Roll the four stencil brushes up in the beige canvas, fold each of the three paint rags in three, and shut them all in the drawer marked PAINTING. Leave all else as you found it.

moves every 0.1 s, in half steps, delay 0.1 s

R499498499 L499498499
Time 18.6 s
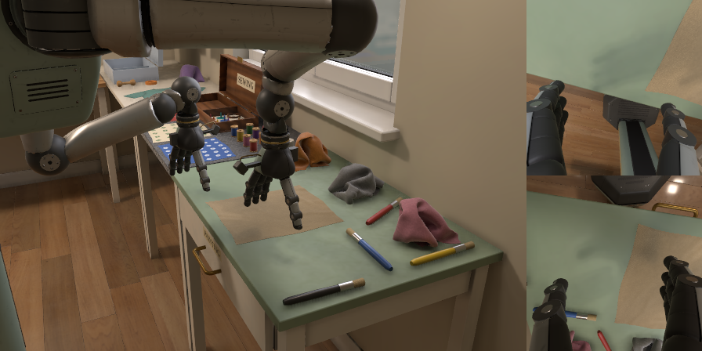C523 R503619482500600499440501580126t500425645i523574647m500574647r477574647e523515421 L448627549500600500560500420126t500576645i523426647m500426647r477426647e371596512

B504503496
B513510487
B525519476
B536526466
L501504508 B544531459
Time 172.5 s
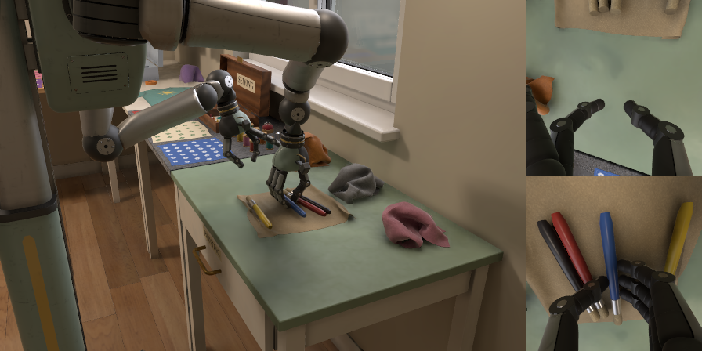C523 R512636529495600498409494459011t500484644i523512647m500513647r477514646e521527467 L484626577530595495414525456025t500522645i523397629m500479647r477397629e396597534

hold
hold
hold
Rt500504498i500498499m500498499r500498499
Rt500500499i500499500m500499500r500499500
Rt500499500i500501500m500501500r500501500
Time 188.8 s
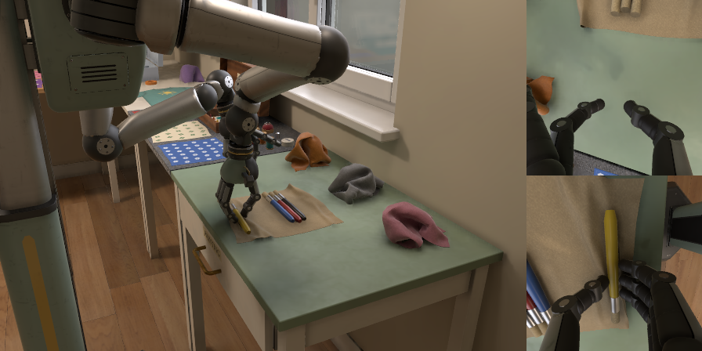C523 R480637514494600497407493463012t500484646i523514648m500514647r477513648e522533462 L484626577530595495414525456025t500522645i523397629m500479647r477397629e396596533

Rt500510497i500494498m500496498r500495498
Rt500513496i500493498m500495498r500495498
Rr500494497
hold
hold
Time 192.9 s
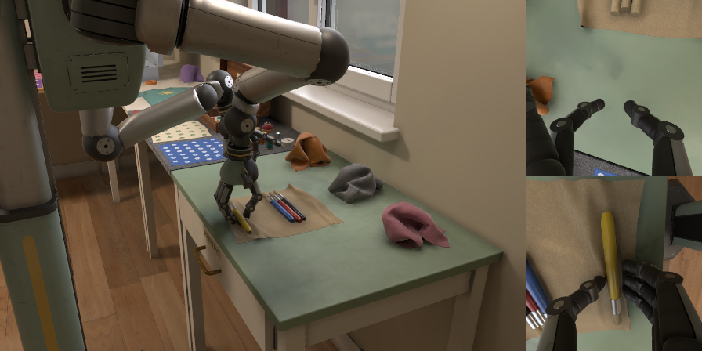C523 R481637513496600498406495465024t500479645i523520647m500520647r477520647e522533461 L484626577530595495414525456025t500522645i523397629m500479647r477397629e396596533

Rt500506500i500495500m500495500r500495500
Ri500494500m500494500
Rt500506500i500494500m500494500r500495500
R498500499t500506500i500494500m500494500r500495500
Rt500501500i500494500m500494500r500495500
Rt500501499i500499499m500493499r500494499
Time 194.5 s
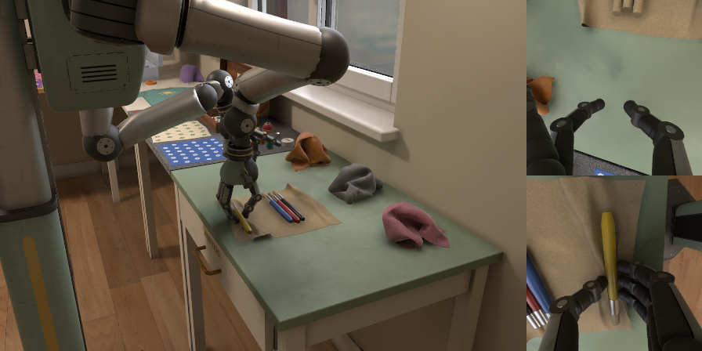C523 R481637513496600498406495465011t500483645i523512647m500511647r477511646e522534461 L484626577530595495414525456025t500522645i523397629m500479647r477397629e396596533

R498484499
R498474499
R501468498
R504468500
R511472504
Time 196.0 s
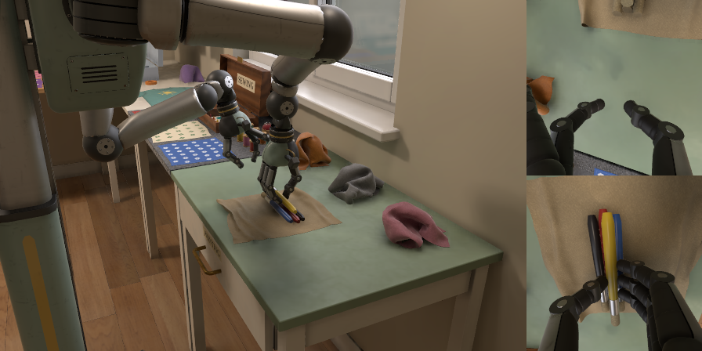C523 R507631527498600499409498459011t500483645i523512647m500511647r477511646e523525464 L484626577530595495414525456025t500522645i523397629m500479647r477397629e396597534

hold
hold
hold
R495500497
R491500495
R491498495
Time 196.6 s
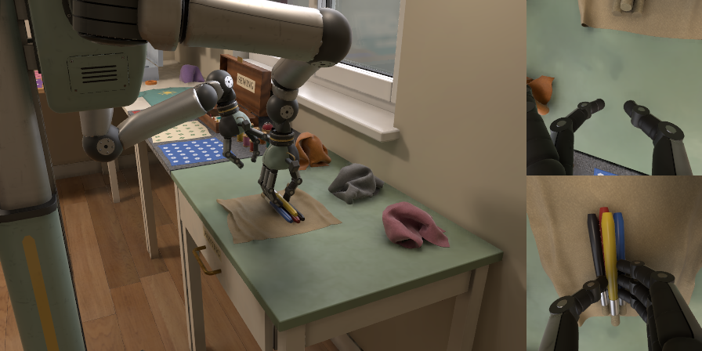C523 R507633527498600499409498459011t500483645i523512647m500511647r477511646e523526465 L484626577530595495414525456025t500522645i523397629m500479647r477397629e396597533

hold
hold
hold
hold
hold
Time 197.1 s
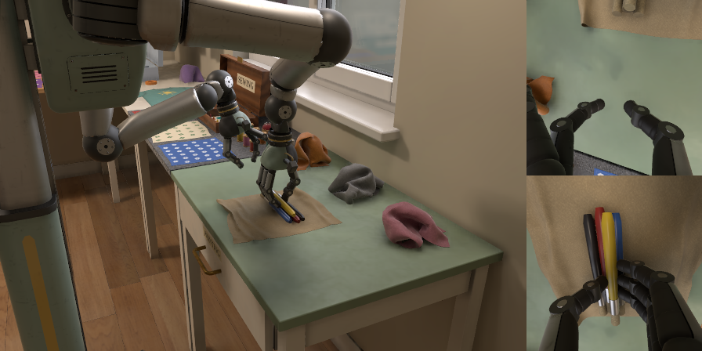C523 R506633526498600499409498459011t500483645i523512647m500511647r477511646e523526464 L484626577530595495414525456025t500522645i523397629m500479647r477397629e396597534

Rt500505498i500498499m500496499r500497499
Rt500499500i500499500m500499500r500499500
Ri500501500m500501500r500501500
Ri500501500
Rt500499500i500502500m500502500r500502500
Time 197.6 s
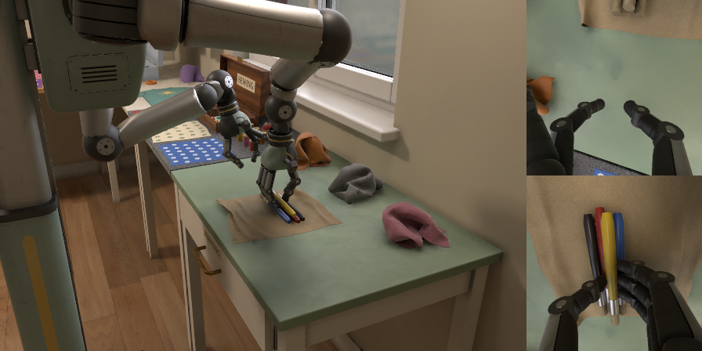C523 R506633526498600499409498459014t500481646i523513647m500512648r477512647e523526464 L484626577530595495414525456025t500522645i523397629m500479647r477397629e396597534

Rr500502500
Rt500496500i500504500m500504500r500504500
Ri500504500r500504500
Rt500499500i500505500m500504500r500504500
Rt500501500i500503500m500504499r500503500
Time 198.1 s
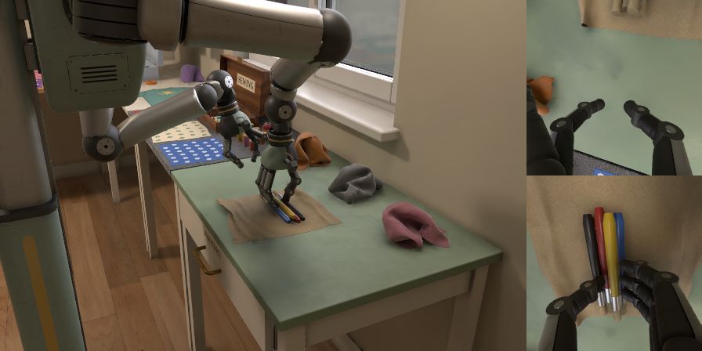C523 R506633526498600499409498459020t500478646i523517647m500516648r477516647e523526464 L484626577530595495414525456025t500522645i523397629m500479647r477397629e396597534

hold
Rt500502499m500501499
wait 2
R499492497
R499484497
R501474498
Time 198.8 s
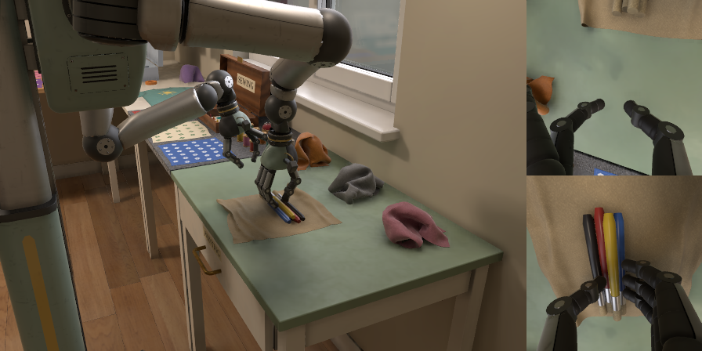C523 R506632526498600499409498459021t500480645i523519647m500519647r477518647e523526464 L484626577530595495414525456025t500522645i523397629m500479647r477397629e396597534

R503470495t500499500r500501500
R511472488500508500500
R522480478500516500500m500501500
R533488466500524500500t500499500r500501500
R540492458501530498500t500498500i500501499m500502500r500501500
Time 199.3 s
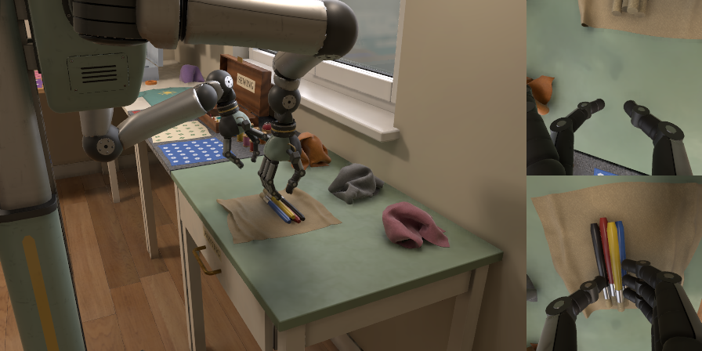C523 R509626524498600499406498465021t500480645i523519647m500519647r477519647e525522460 L484626577530595495414525456025t500522645i523397629m500479647r477397629e396597533

R544494456501534498500r500501500
R546494455500534500500i500502500r500501500e511494453
R546494455498534499500t500499500i500502500m500501500r500501500e509492457
R547494453498534499500t500498500i500502500m500502500r500502500e508494458
R545496454500534500500t500499500
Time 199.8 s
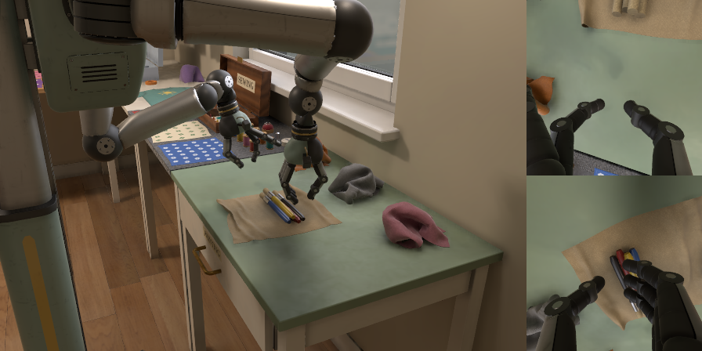C523 R521624512499600500400499495025t500478645i523520647m500520647r477520647e528521447 L484626577530595495414525456025t500522645i523397629m500479647r477397629e396596533

R546494455501534498500t500499500r500502500
R546494455501534498500t500499500i500501500
R545494457500532500500i500501500m500501500
R536496465500526500500t500499500i500501500
R524496474498520499500t500499500i500501500
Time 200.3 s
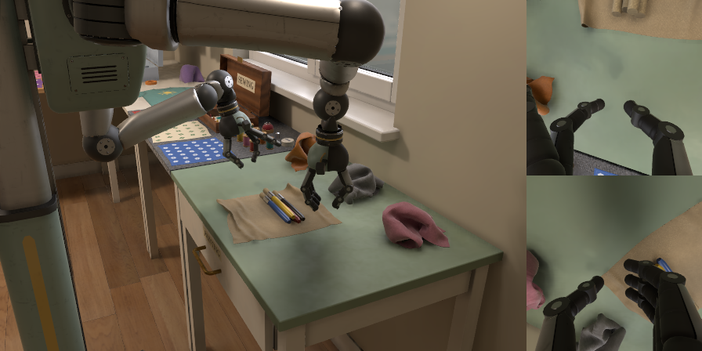C523 R534623500499600500403499526028t500476645i523522646m500522647r477522647e529521434 L484626577530595495414525456025t500522645i523397629m500479647r477397629e396597533

R512498486
hold
R497498501501500498500
hold
R497498501500500500500
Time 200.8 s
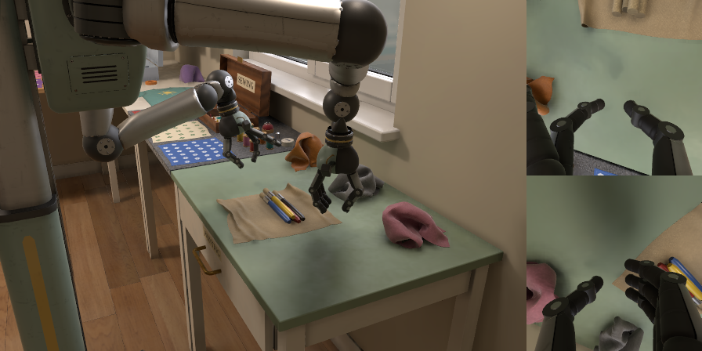C523 R537623497500600500406500535030t500476645i523523647m500523647r477522647e529521431 L484626577530595495414525456025t500522645i523397629m500479647r477397629e396597534

hold
Ri500501500r500501500
Rt500492503i500511503m500507502r500512502
Rt500476505i500538503m500524504r500534503
R498498499t500462503i500564492m500537502r500561494
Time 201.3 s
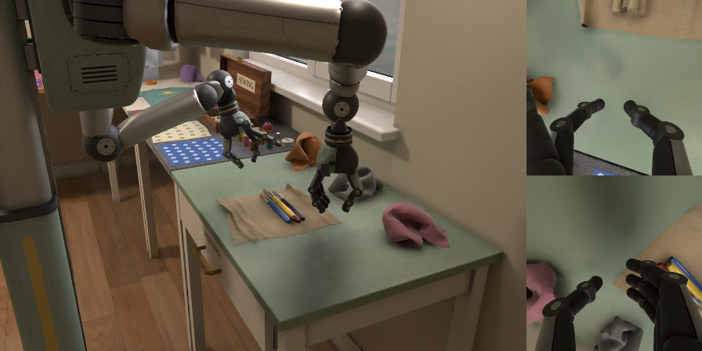C523 R537623497500600500406500535036t500473646i523528648m500526648r477528648e529521431 L484626577530595495414525456025t500522645i523397629m500479647r477397629e396597534

Rt500459499i500561485m500543498r500565483
Rt500469497m500531496r500548479
Rt500482496r500524485
Rt500488496i500512490r500511491
Ri500509493r500505496
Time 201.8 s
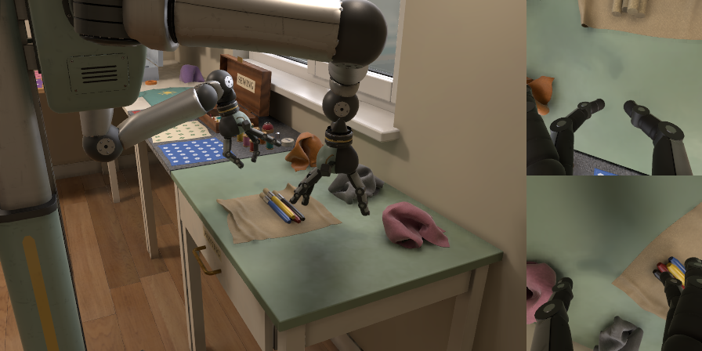C523 R537623497500600500406500535125t500430647i523595636m500572647r477599632e529521431 L484626577530595495414525456025t500522645i523397629m500479647r477397629e396597534

Rt500497498m500499499
R499498502500492500500t500503499m500496499 L502498497499496502500
R499498502500484500500t500508500m500492500 L507498495499490502500
R501498503500474500500t500510500m500491500 L513498494498482503500
R500498504500468500500t500511500m500490500 L518498489495478504500
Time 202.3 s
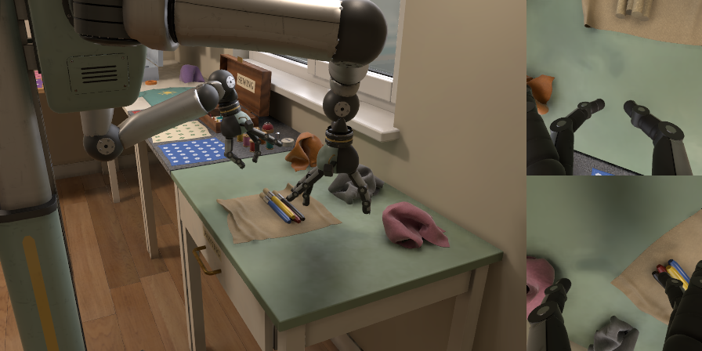C523 R538623497500600500404500527119t500431645i523603629m500567647r477603629e529520432 L486626577529595496416524452025t500522645i523397629m500479647r477397629e396597535

R500498504501464498500t500509500m500489500 L519498488495476504500
R500500504501462498500t500507500m500489500 L519498488495476504500t500501500m500499500
R501500503500464500500t500506500m500489500e501490514 L519496488495478504500
R501498503500464500500t500506500m500489500 L519496488495476504500
R500496504501464498500t500507499m500489500 L519496488495476504500
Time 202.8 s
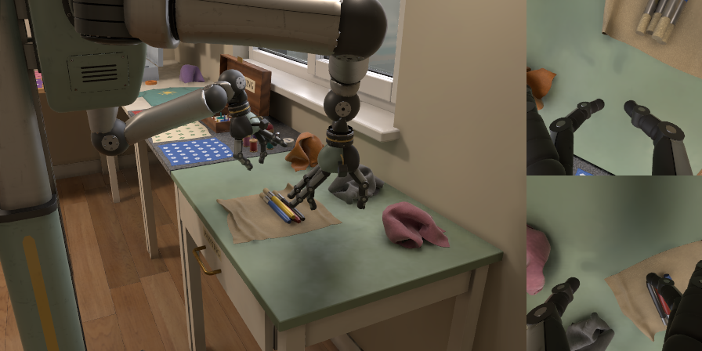C523 R538623498500600500400500493091t500442646i523603629m500551647r477603629e530518434 L491625573525597498428518433027t500523645i523397629m500479647r477397629e397597544

R500498504500464500500t500507499m500489500 L519498488495476504500
R502498505500464500500t500508499m500488500 L519498488495476504500
R500498504498464499500t500508500m500488500 L518498489496478507500
R501498503499464497500t500509500m500488500 L518496489495478504500
R501498503501464498500t500509500m500488500 L519496488495476504500
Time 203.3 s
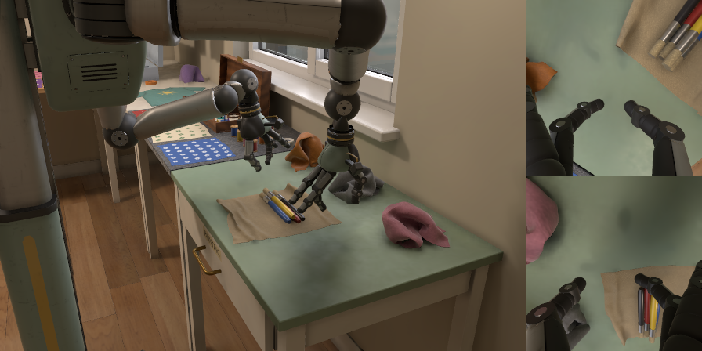C523 R539623500500600500409500460065t500452645i523603629m500534647r477603629e530516436 L497625570521598500444512418027t500523645i523397629m500478647r477397629e403595552

R500500504500464500500t500509500m500489500 L517498487495476504500
R499500506500464500500t500509500m500494500 L519498488495478504500
R498500508500464500500t500510500m500496500 L519498488495478504500
R501502507500464500500t500512500 L519498488497476505500
R501502507500464500500t500512500e498490515 L519500488497476505500
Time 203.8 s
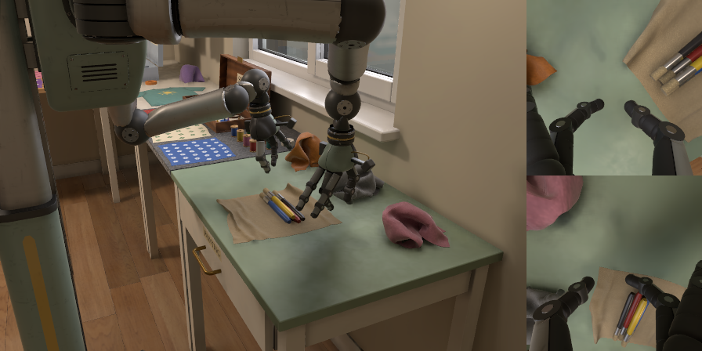C523 R539624501500600500428500431041t500464645i523603629m500523647r477603629e530514438 L502625567516599500463506407027t500523645i523397629m500478647r477397629e409594556

R498502508501464498500t500501499m500497499 L519500488497476505500
R497502510501464498500t500503499i500498502m500492498r500497503 L517498487498476503500
R497502510500464500500t500503500i500499500m500501500r500500501 L517500487498478503500
R499502511500464500500m500502500 L517502487498478503500
R499504511498464499500t500504500i500501499m500504501r500501499 L519500488498476503500
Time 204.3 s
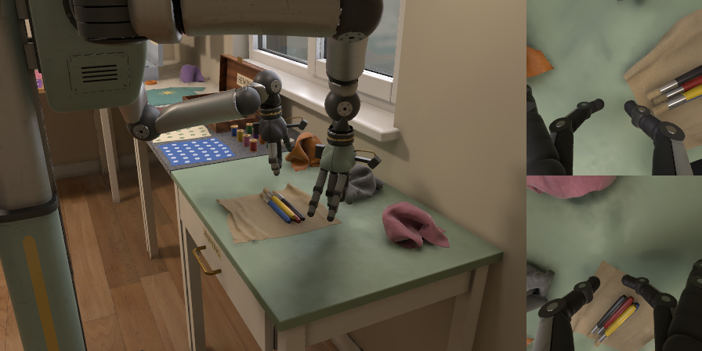C523 R539625504500600500455500410029t500472645i523601631m500519646r477602630e530512442 L507625564512599501484502401027t500523645i523397629m500478647r477397629e417592559

R496506511500464500500t500501500m500499500 L519502488500476504500
R498504512501464498500t500503499i500502498m500493498r500499500 L517502487500476504500
R499504511501464498500t500501500i500503497m500501500r500501499 L517500487498476503500
R496504511500464500500t500502500i500504497r500503497 L517500487497476505500
R496506511500464500500i500504496r500504496 L517502487497476505500
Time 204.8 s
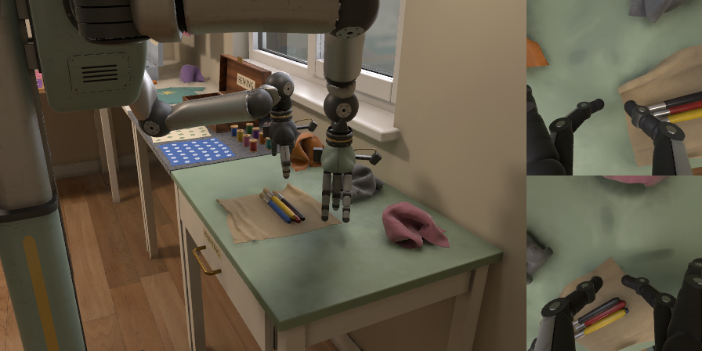C523 R539627507500600500489500401026t500475645i523599633m500519646r477599632e529511447 L513626560507600501507501400027t500523645i523397629m500478647r477397629e424589560

R496506511500464500500 L519502488498476503500
R498504512501464498500i500501499r500504496 L519502488498478503500
R496504511501464498500r500502498 L517502487500478504500
R496504511498464499500 L517500487500476504500
R496504511500466500500 L516500488498476503500
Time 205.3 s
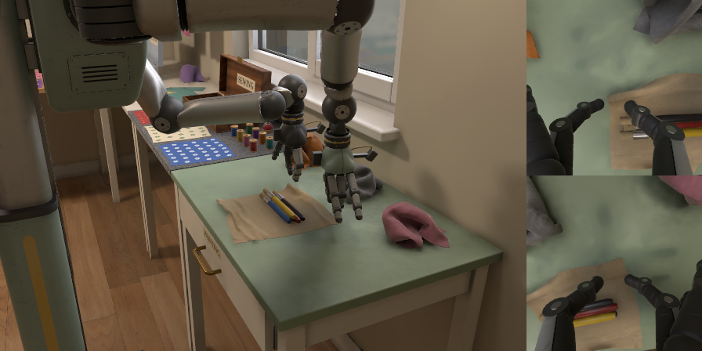C523 R539629510500600500523500403028t500476645i523603629m500522646r477599632e528510452 L518627557502600501529500404027t500523645i523397629m500478647r477397629e432586558

R497504510500472500500 L512500491498480503500
R499502506501480498500r500502498 L509500492499488502500
R498498503501488498500 L505498496500494500500
R497498501500496500500
Rr500505495
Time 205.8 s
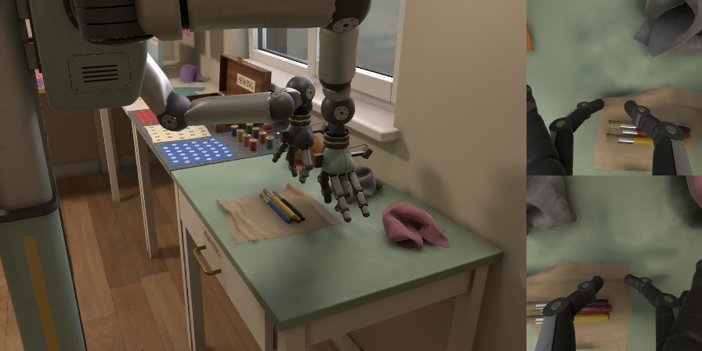C523 R539629512500600500542500409028t500476645i523602629m500522646r477597634e527510455 L521628555500600500542500409027t500523645i523397629m500478647r477397629e437584556

hold
L498500499
R498502499 L495504497
R498504499 L493508496
R497508498 L492512493502500501500
R498510499 L492516491
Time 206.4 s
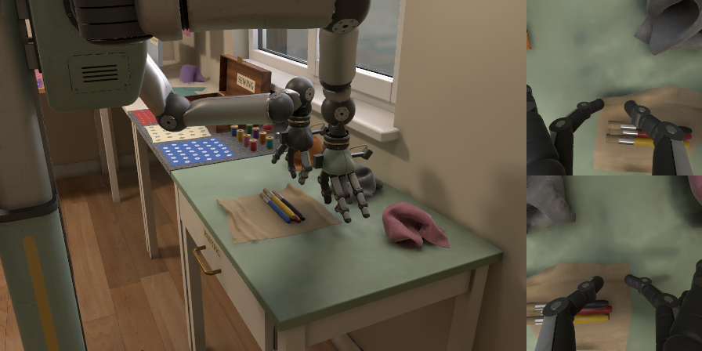C523 R539630512500600500542500409028t500476645i523602629m500522646r477598633e527510455 L520629554500600500542500409027t500523645i523397629m500478647r477397629e437584556

R498512499 L492518491502500501500
R498510499 L492516493
R498508499 L494514494
R498506499 L495512497
R498504499 L496512500
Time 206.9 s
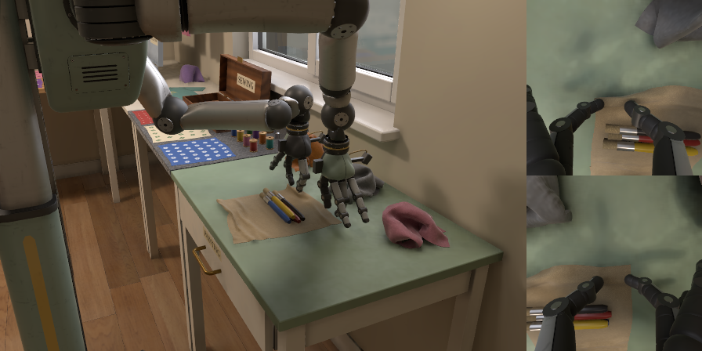C523 R539633512500600500542500409028t500476645i523602629m500522646r477598633e527513456 L519634552499600501542501409027t500523645i523397629m500478647r477397629e435585553

R498502499 L497510501
R497502501 L498508499
L498504499
hold
hold
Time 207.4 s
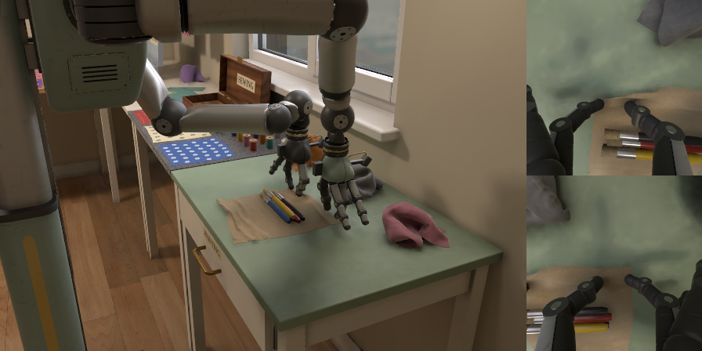C523 R539634512500600500542500409028t500476645i523602629m500522646r477598633e527513456 L519636552499600501542501409027t500523645i523397629m500478647r477397629e435586551

L496500500
L494500499
L490500497t500501500
L487500495
L487500495
L487500495
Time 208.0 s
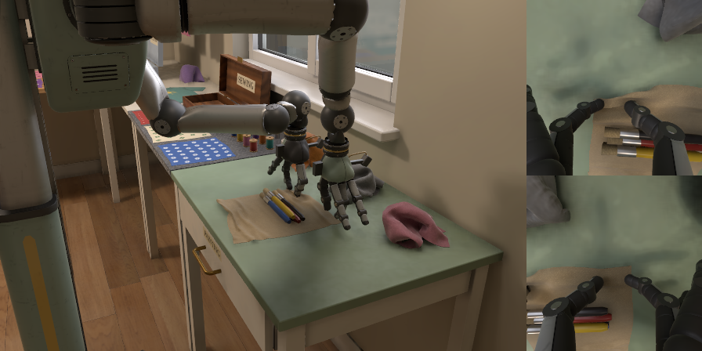C523 R539634512500600500542500409028t500476645i523602629m500522646r477598633e527513456 L517637552499600501542501409027t500523645i523397629m500479647r477397629e433587552

L489500496m500499500
L489500496
L489500496
L489500496
L489500496
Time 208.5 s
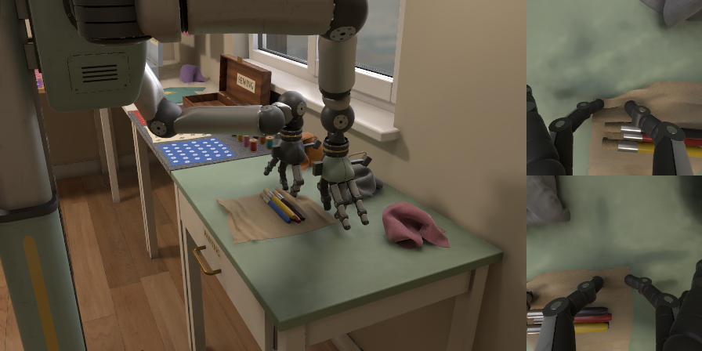C523 R539634512500600500542500409028t500476645i523602629m500522646r477598633e527513456 L514637551499600501542501409027t500523645i523397629m500478646r477397629e431587553

L490502497
hold
hold
hold
L498496499
L500490500
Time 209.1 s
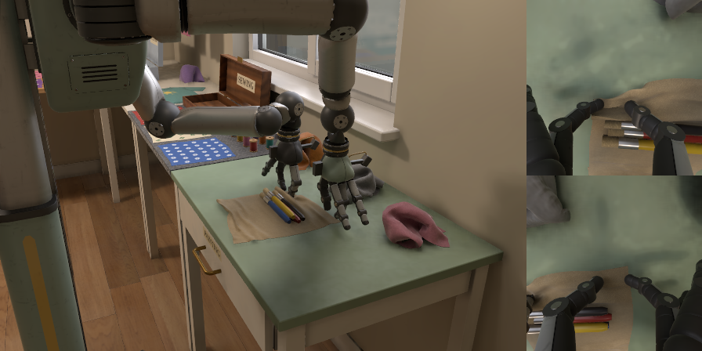C523 R539634512500600500542500409028t500476645i523602629m500522646r477598633e527513456 L513637550499600501542501409027t500523645i523397629m500478646r477397629e430588554

L502480501
R498498499 L503474502
L509478505
L512482507
L512488507
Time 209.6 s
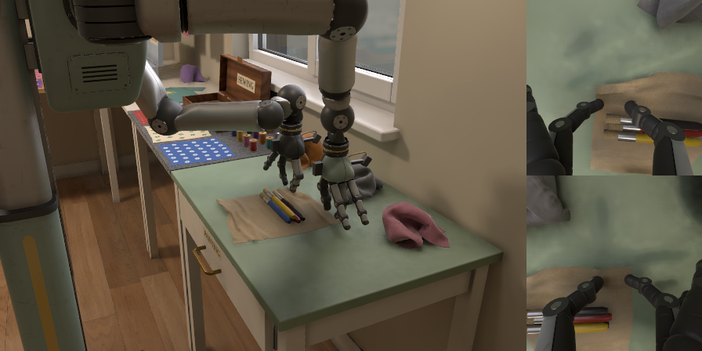C523 R539634512500600500542500409028t500476645i523602629m500522646r477598633e527513456 L515632551499600501542501409028t500524645i523397629m500478646r477397629e432587556

L509492505
L504494500
L500496500
hold
hold
L499504502500494500500
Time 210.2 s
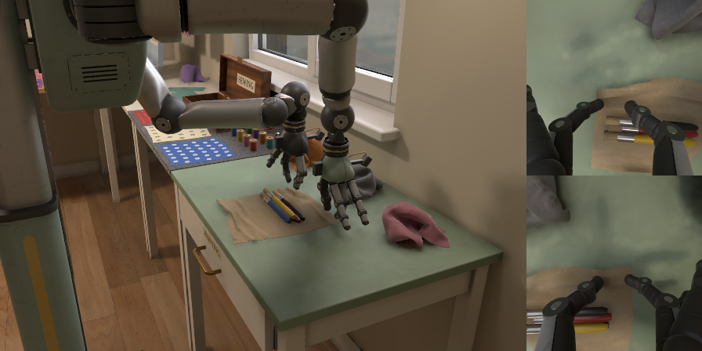C523 R539635512500600500542500409028t500476645i523602629m500522646r477598633e527513456 L517631552499600501542501409028t500524645i523397629m500478646r477397629e434586556

R499500502 L499508502500484500500
R498502503 L499512502498476499500
R496504502 L500514504499472497500
R496506502 L498514503499476497500
R496506502 L498512503500486500500
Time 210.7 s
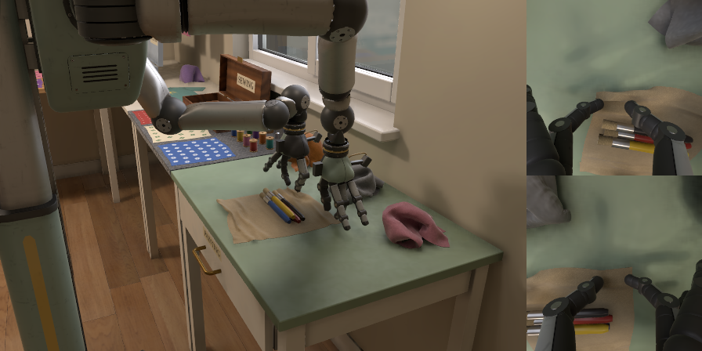C523 R539635513500600500542500409028t500476645i523602629m500522646r477598633e527514457 L517634552500600500555500417028t500524645i523397629m500478646r477397629e434586555

R497506501 L499510502500494500500
R498506499 L500508500
R498506499 L497508498
L497504501
L497504501m500501500
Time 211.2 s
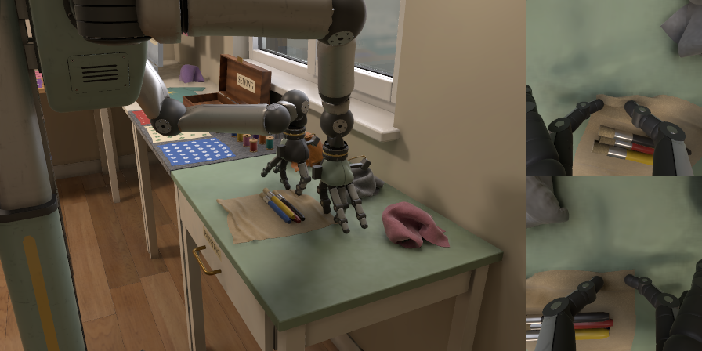C523 R538637513500600500542500409028t500476645i523602629m500522646r477598633e526516458 L517636553500600500561500421028t500524645i523397629m500478646r477397629e434586552

Lm500500501
hold
Lt500498500i500501501m500502500r500501501
Rt500501500m500499500 Lt500494498i500505504m500508498r500505505
R497500501t500502500m500497500r500504496 L498504499t500493498i500506505m500509498r500506505
R496500502t500505499i500496503m500492498r500502498 L499502497i500506505r500506505
R496500502t500506498i500494505m500490497r500498502 L499500497t500495499i500506505m500505499r500506505
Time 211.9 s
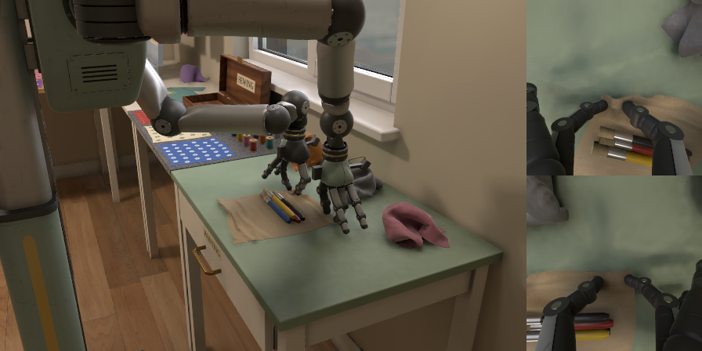C523 R538638513500600500542500409026t500477645i523602629m500521646r477598633e526516458 L517637553500600500561500421017t500519643i523402633m500485644r477402633e434586552

R498498503t500506498i500494505m500491497r500496503 L499500497t500496500i500506505r500506505
R498498503t500505499i500494505r500495504 L499500497498500499500t500496500i500507505m500503500r500507505
R496498502t500504500i500494505m500497500r500495504 L499500497i500507505m500503500r500506504
R496498502t500503500i500493505m500497500r500495504 L499500497t500497500i500504503m500503500
R496498502502500501500t500498502i500508493m500504503r500510491 L500500496t500497500i500504503m500503500r500504503
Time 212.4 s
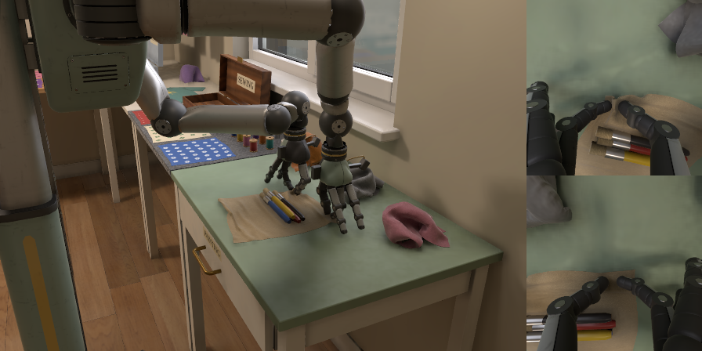C523 R538638514500600500542500409009t500484643i523594637m500511644r477592638e526516459 L518637552500600499561499421007t500514643i523410639m500490644r477411639e435586551

R496498502m500505503 Lt500497500i500502501m500503500r500505503
R496498502t500501501i500508494m500500501r500510492 L499500497t500497500i500501500r500504502
Rt500500501i500505496m500501501r500508493 L499500497t500497500i500499499m500503500r500501500
R496498502t500503500m500498500 L499500497t500497500r500501500
R496498502t500501500i500501499r500504497 L499500497m500503499r500503502
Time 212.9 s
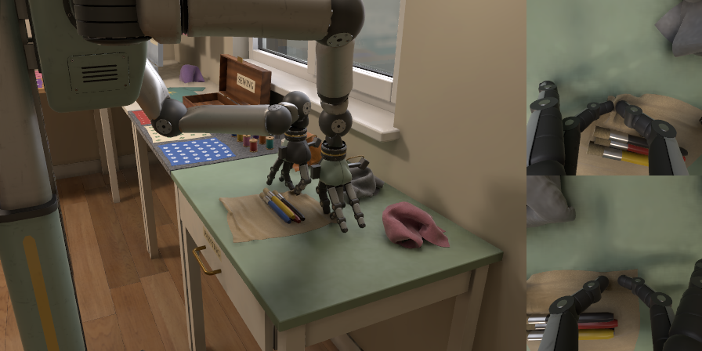C523 R538638515499600501542501409012t500483645i523602630m500513646r477599632e526516459 L518637551500600499561499421000t500511643i523416643m500493644r477415642e435586551

R498500503t500505499i500498502m500493498r500501499 L499500497498500499500t500497499m500504499r500505502
R498500503t500506498i500494505m500491497r500496503 L500500496
R496498502t500506498i500494505r500494505 Lr500502501
R496498502t500505498i500494505m500494498r500494505 L499500497t500497499r500503501
R496498502502500501500i500494505r500494505 L499500497
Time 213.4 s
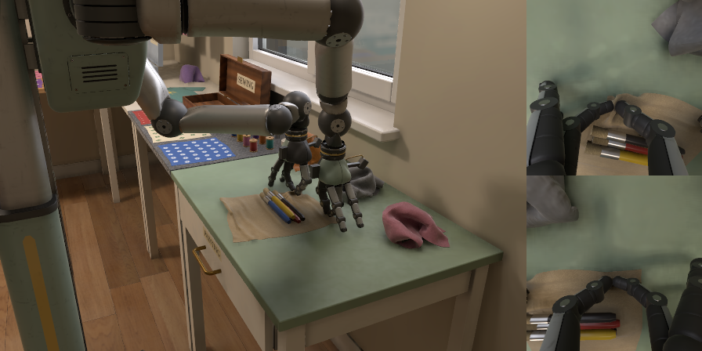C523 R537638516499600501542501409000t500489643i523598634m500505644r477597634e526516460 L519637550501600498561498421000t500510643i523416643m500493644r477419644e435586550

Rt500499502i500506495m500503503r500506494
Rt500501502m500501503
Rm500500502
Rt500504501m500497501
Rt500505500m500495500
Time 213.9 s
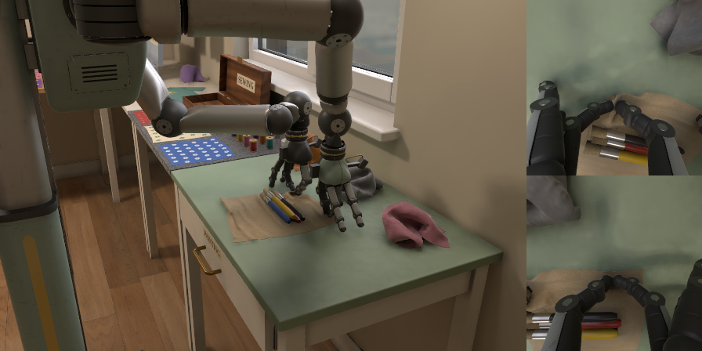C523 R537637516499600502542502409000t500490645i523602630m500506647r477598634e526516459 L519637550501600498561498421000t500510643i523416643m500493644r477423645e435586550

Rt500505500m500495500
R498498499t500506500m500495500
R498496499t500506499
R499494497t500505498m500493497
R499494497t500507497i500499501m500489495r500504496
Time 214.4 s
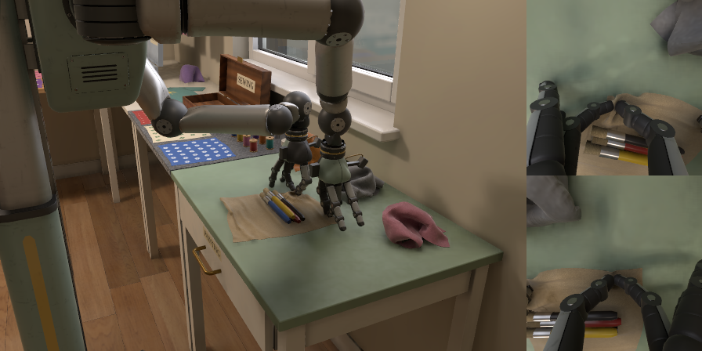C523 R537637516499600502542502409000t500492647i523603629m500506649r477598633e526516459 L519637550501600498561498421000t500510643i523416643m500493644r477423645e435586549

R499494497t500504497m500493496
R500496496499500497500t500504498i500499500m500495497 L498500499
R502498497t500499499i500501499m500501498
R500498496t500502499m500499498
R500498496t500498499i500504497m500502499r500504496
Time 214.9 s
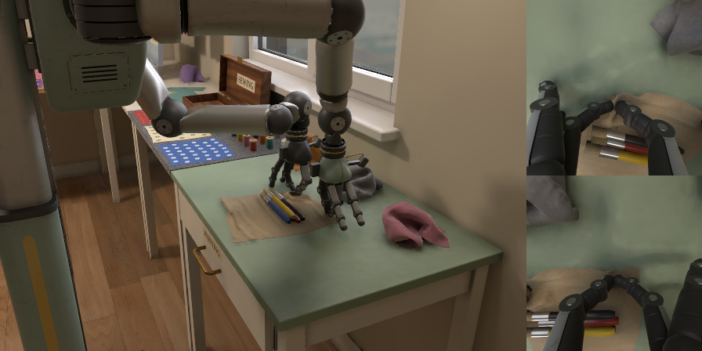C523 R538636515500600501542501409000t500492646i523600631m500507648r477597634e526515459 L519637550501600498561498421000t500510643i523416643m500493644r477423645e436586550

R501498494t500500499i500503497m500500499
R501498494t500497499i500501499m500503499
R500498496498500499500t500499500m500500499
R500500496t500496500m500504500
R500500496t500498500m500502500r500504497
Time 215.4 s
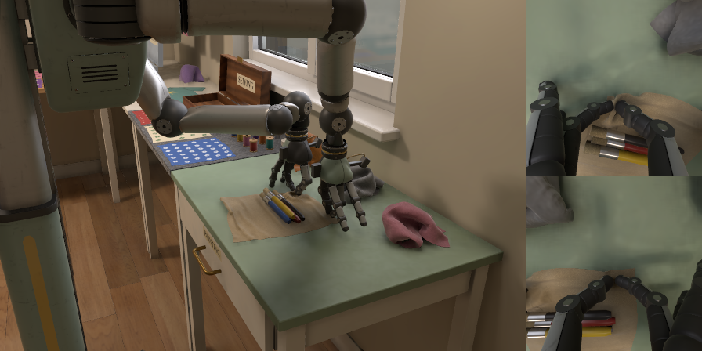C523 R538636514500600501542500409001t500490645i523603629m500509646r477597634e526515458 L519637550501600498561498421000t500510643i523416643m500493644r477423645e436586549

Rt500495500m500505500
R499498497t500492500m500507500
Rt500489500m500510500r500504496
Rt500490500m500509500
Rr500504497
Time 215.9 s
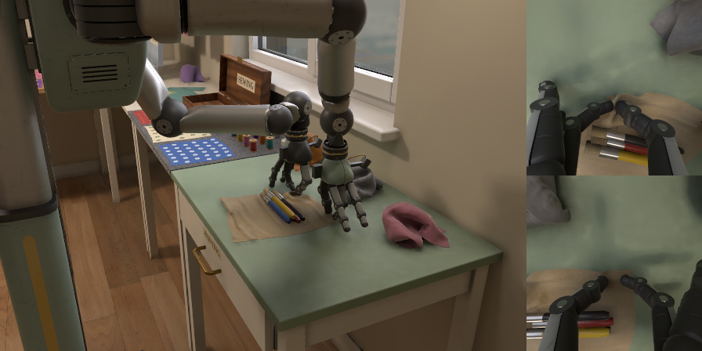C523 R539636513500600501542500409019t500481645i523603629m500517646r477600632e527515457 L519637550501600498561498421000t500510643i523416643m500493644r477423645e436586549

hold
hold
Rr500501499
R498502499
R498504499
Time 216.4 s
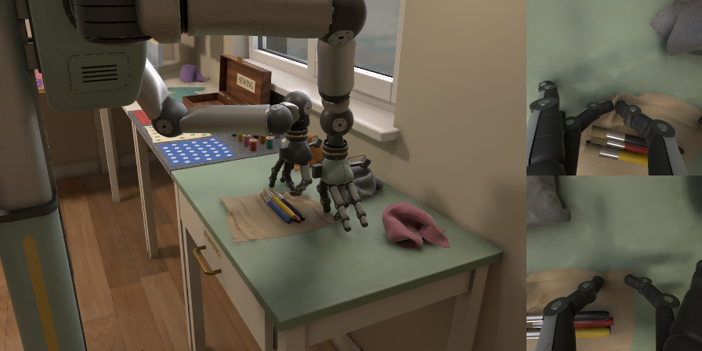C523 R539636513500600501542500409028t500476645i523603629m500522646r477603629e527515457 L519637550501600498561498421000t500510643i523416643m500493644r477423645e436586549

R498506499
R497506501
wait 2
R497502501t500501500
Rt500502500m500498500
R496502502t500505498i500497503m500493498r500496503
